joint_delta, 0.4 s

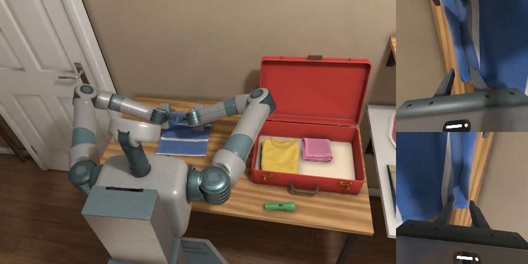R joints 96 24 -116 113 35 -74 18, 710 -86 799, 74 -2 -67, 67 -1 74, 47. L joints 99 25 -120 113 35 -69 18, 714 96 798, 74 -1 -68, -68 2 -74, 47. Torso joints 572. Base. Camera -578 -393 2050, 67 19 -72, 15 -98 -11

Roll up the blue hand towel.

R539495517423726574364508 L539491514420743576345506 T502
